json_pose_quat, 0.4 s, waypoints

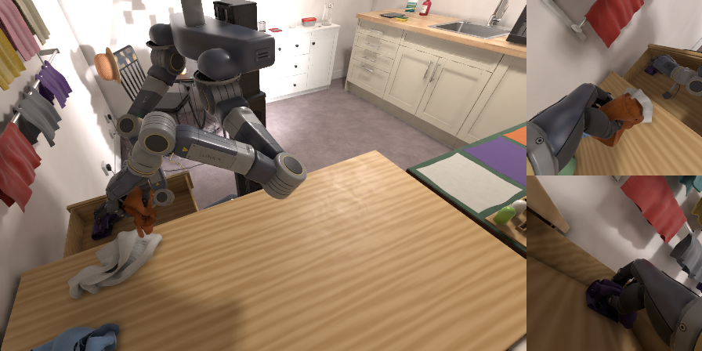R 543 10 713, 73 -26 -64, 60 -21 77, 10, tips 14 36 123, 21 60 125, 4 61 125, -13 57 122, -28 58 109. L 398 304 983, 1 0 -100, -88 47 0, 12, tips 17 -35 123, 21 -62 125, 4 -61 125, -13 -58 122, -28 -59 109. Base. Camera 377 834 1449, -42 -61 -67, -81 59 -3
{"right": {"position": [0.543, 0.010, 0.713], "rotation": [0.347, 0.739, 0.523, 0.246], "gripper": 0.010, "thumb": [0.014, 0.036, 0.123], "index": [0.021, 0.060, 0.125], "middle": [0.004, 0.061, 0.125], "ring": [-0.013, 0.057, 0.122], "little": [-0.028, 0.058, 0.109]}, "left": {"position": [0.398, 0.304, 0.983], "rotation": [0.003, -0.515, 0.857, -0.001], "gripper": 0.012, "thumb": [0.017, -0.035, 0.123], "index": [0.021, -0.062, 0.125], "middle": [0.004, -0.061, 0.125], "ring": [-0.013, -0.058, 0.122], "little": [-0.028, -0.059, 0.109]}, "base": [0.000, 0.000, 0.000]}

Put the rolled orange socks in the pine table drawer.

{"right": {"position": [0.537, 0.012, 0.713], "rotation": [0.339, 0.742, 0.527, 0.237], "gripper": 0.023, "thumb": [0.015, 0.029, 0.125], "index": [0.021, 0.065, 0.125], "middle": [0.004, 0.065, 0.125], "ring": [-0.013, 0.067, 0.122], "little": [-0.027, 0.067, 0.109]}, "left": {"rotation": [0.000, -0.514, 0.858, 0.002], "gripper": 0.000, "thumb": [0.016, -0.043, 0.121], "index": [0.021, -0.057, 0.124], "middle": [0.004, -0.060, 0.124], "ring": [-0.012, -0.057, 0.122], "little": [-0.028, -0.060, 0.109]}}
